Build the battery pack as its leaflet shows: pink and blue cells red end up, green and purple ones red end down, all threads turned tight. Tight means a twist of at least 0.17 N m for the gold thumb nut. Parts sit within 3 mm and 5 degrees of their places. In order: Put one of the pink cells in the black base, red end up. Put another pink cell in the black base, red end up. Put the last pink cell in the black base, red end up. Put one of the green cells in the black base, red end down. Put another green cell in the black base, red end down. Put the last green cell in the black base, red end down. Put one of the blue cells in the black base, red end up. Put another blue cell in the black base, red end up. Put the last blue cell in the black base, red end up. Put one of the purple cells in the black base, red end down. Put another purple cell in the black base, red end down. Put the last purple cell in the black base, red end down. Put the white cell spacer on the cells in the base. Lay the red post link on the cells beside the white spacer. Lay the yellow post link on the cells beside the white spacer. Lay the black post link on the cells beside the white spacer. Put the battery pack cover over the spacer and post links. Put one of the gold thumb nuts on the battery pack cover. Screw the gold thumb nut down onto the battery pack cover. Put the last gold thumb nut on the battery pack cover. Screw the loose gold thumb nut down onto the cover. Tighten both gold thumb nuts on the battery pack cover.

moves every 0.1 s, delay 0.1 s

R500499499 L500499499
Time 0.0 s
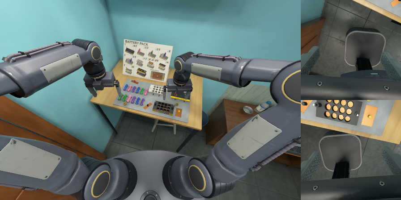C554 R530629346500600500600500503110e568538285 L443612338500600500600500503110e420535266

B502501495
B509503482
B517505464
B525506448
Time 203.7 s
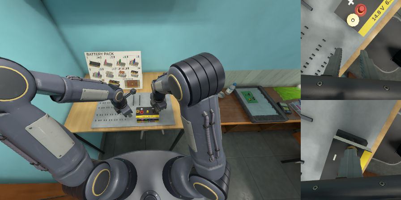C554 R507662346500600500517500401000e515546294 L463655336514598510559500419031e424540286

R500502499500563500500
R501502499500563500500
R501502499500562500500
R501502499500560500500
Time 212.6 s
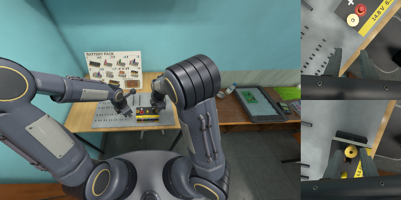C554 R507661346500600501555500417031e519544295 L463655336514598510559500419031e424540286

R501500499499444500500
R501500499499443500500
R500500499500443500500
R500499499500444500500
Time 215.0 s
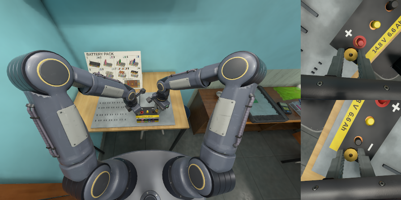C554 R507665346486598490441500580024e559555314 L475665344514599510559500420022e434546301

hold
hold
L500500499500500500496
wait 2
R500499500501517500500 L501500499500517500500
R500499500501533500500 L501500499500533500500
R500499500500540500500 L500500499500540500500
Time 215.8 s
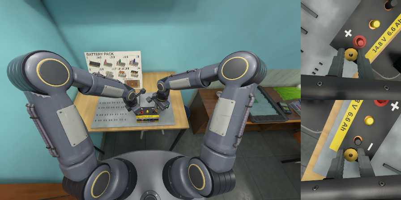C554 R507665346485598492454500589023e558553312 L475665345515599508546500411022e430548303

R500499500500541500500 L501500499500540500500
R500499500500541500500 L501500499500541500500
R500499500500540500500 L501500499500540499500
R500499500501540500500 L501500499500540499500
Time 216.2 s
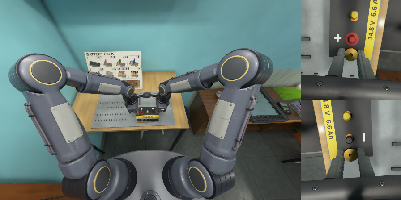C554 R507665346483598502511500599023e553548307 L475665345517599498489500401022e423554307

R500499500501538500500 L501500499500538500500
R500499500500524500500 L500500499500524500500
hold
L500500499500502500500
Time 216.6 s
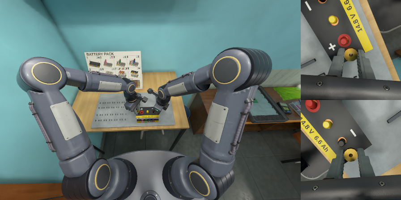C554 R507665346485599509552500586023e546545304 L475665345515598491449500414022e420557310

hold
R500499499501500500510 L500500499500501500510
R500499499501500500508 L500500499500501500509
hold
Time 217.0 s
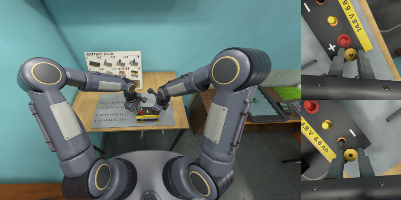C554 R507665346485598509552500585023e546545304 L475665345515598491448500414032e420557310

hold
L501499499
hold
R500500499500497500500 L500499499500497500500
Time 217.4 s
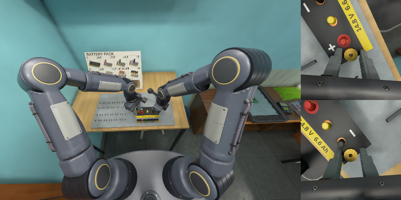C554 R507665346485598509552500586031e546545304 L475665344515598491448500415031e420557310

R500500499500484500500 L500499499500483500500
R501500499500469500500 L500499499500469500500
R501499499500461500500e519510512 L501499499501462500500
R500499499500460500500 L501499499500460500500
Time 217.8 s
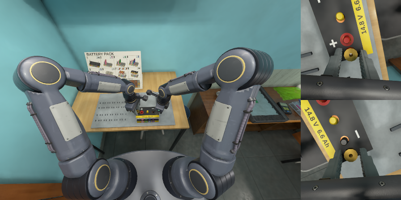C554 R507665346483598503517500599031e552547307 L475665344517598497483500402031e422554307

R500500499500460500500 L500500499500459500500
R500500499500460500500 L500500500500460500500
R500499499500460500500 L500499499500461500500
R500499499500463500496 L500499499500463500496
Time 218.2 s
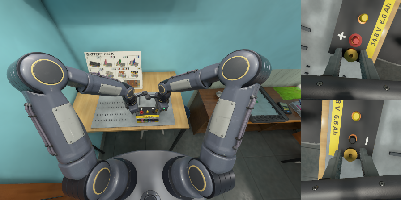C554 R507665346484598493459500591031e558553312 L475665344516598507540500408031e430548303

R500500499500477500500 L500499499500476500500
R500500499500492500500
hold
L499499499500500500496
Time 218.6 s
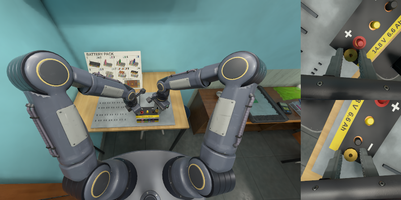C554 R507665346486598490441500581031e559555314 L475665344514598510559500419027e434546301

hold
L500499499500500500496
hold
R500499499500500500496
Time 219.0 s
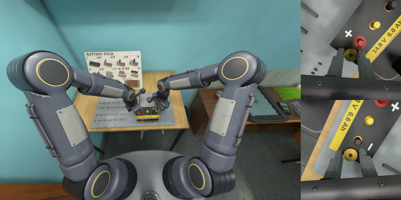C554 R507665346486598490441500581025e559555314 L475665344514598510559500419023e434546301

R500499499500500500496
R500499499500500500496
R500499499500500500496
hold
R500499499500500500496
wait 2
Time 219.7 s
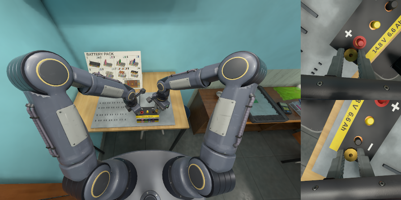C554 R507665346486598490441500581022e559555314 L475665344514598510559500419023e434546301

R500499499500516500500 L500499499500516500500
R500499499500532500500 L500500499500533500500
R500500499501539500500 L500500499500539500500
R500499499500540500500 L500500499500540500506
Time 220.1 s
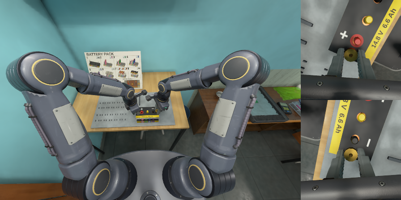C554 R507665346483598497482499598023e557551311 L475665345517598503518499402023e427550304

R500499499500540500500 L500500499501540500500
R500499499500540500500 L500500499501540500500
R500499499500541500500 L500500499500541500500
R500499499500538500500 L500500499500538500500
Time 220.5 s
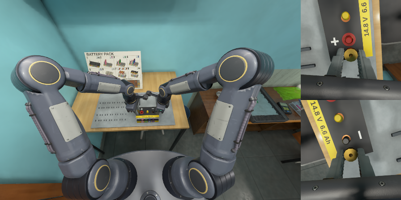C554 R507665346483598506533500594024e550546306 L475665344516598494467499406023e421556309

R500499499500524500506 L500500499501524500500
hold
R500499499499501500506 L500499499500502500506
hold
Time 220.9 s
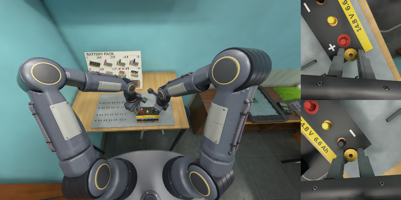C554 R507665346485598509552500585022e546545304 L475665344515598491448500415022e420558310

hold
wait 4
R501499499501499500510
R501499499501499500509
R500499499500500500500
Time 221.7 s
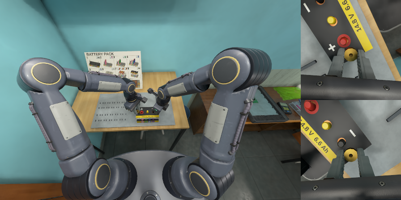C554 R507665346485598509552500585022e546545304 L475665344515598491448500415022e420558310

hold
hold
hold
R501500499500491500500
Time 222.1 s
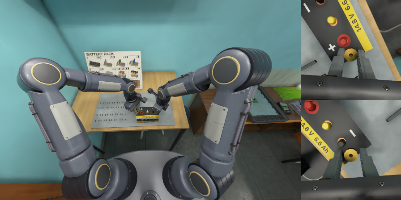C554 R507665346485598509552500585031e546545304 L475665344515598491448500415022e420558310

R501500499500475500500
R501500499500464500500
R500499500500461500500
R499499499500460500500
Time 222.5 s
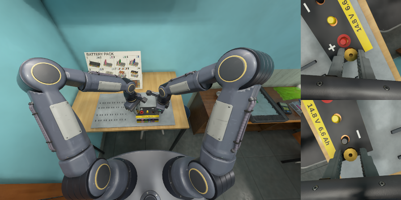C554 R507665346483598502510500600031e554548308 L475665344515598491448500415022e419558310

R500499499500460500500e512512512
R500500499501460500500
R500500499500460500500
R500500499500468500496
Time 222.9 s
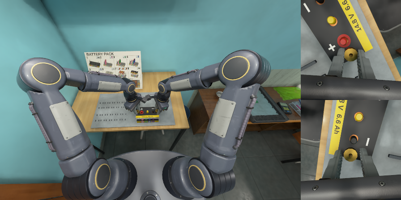C554 R507665346485599491447500585031e559553313 L475665344515598491448500415022e420558310

R500499499500484500500
hold
hold
hold
hold
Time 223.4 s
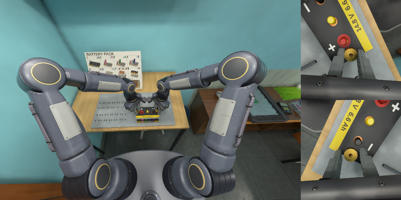C554 R507665346486599490441500581031e559555314 L475665344515598491448500415022e420558310

hold
R500499499500500500496
R500499499500500500496
R500500499500500501496
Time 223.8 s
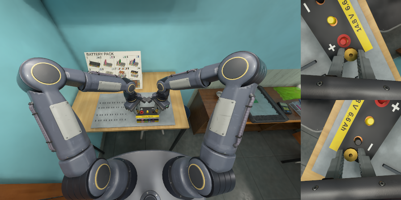C554 R507665346486599490441500581024e559555314 L475665344515598491448500415022e420558310

hold
hold
R500500500500500500496
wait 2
R500500499501517499500
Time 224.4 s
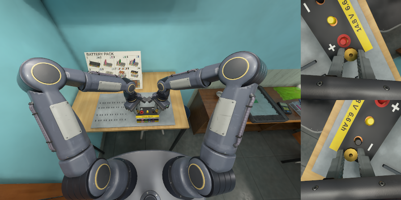C554 R507665346485598489441500581023e560555314 L475665345515598491448500415022e420558310

R500500499501533499500
R500499499500540500500
R500499499500540500500
R500499499500540500500
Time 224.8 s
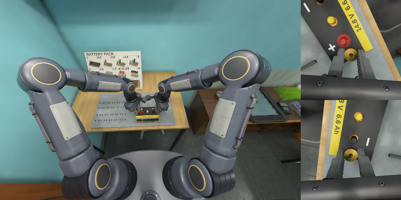C554 R507665346483598497482500598022e556550309 L475665344515598491448500415022e420558310

R499499499500540500496
R500499499500540500500
R500499499500538500506
R501499499500524500500
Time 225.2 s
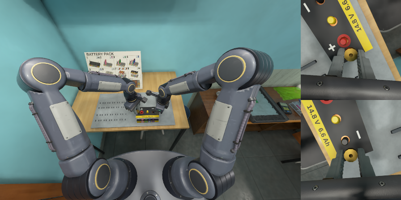C554 R507665346484598507540500592024e548545304 L475665344515598491448500415022e420558310

hold
R500499499500501500506
R500499499500500500500
hold
hold
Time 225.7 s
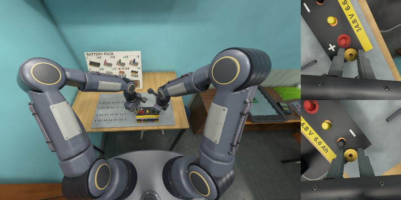C554 R507665346485598509552500585023e546545304 L475665344515598491448500415022e420558310

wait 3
R500499499500500500510 L500499499500500500510
R500499499500500500509 L500499499500500500509
hold
hold
R501494499 L500494499
R502484499 L499485499500499501500
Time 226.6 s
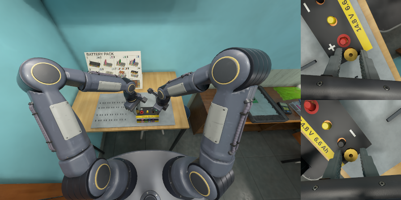C554 R507664346485599509552500585032e547545303 L475664344515598491448500415031e419557310

R511473499499503499519 L490474499501493503519
R527465499496507496500 L475465499502484505500
R540463500495511493500 L462462499503476508500
R546464500494513492500 L454463499503471510500
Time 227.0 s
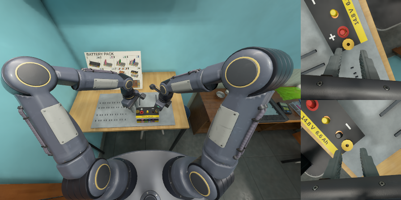C554 R514653346490599507558501581032e554539294 L467653344511599495463499407035e417548297

R541471499494512493500 L460471498502475508500
R532478500495509494500 L469479499502481506500
R519488500497505496500 L481488499501488504500
R507496499 L493495499
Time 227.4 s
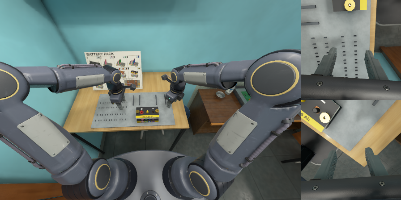C554 R529642346499600500570500572051e558538288 L452642344501600500494500400050e416543287

hold
hold
hold
L500499499
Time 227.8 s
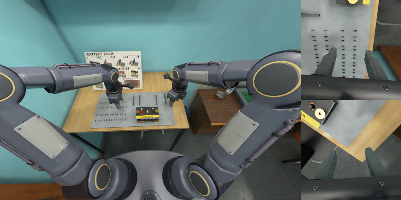C554 R530641346500600500570500571051e558537288 L451641344500600500497500400050e417542286

hold
hold
hold
hold
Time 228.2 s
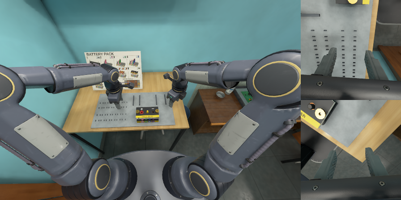C554 R530641346500600500570500571051e558537288 L451641344500600500497500400050e417542286

hold
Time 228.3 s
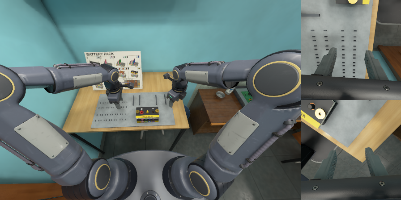C554 R530641346500600500570500571051e558537288 L451641344500600500497500400050e416542286

hold
hold
hold
hold
hold
hold
hold
hold
R500499499
done
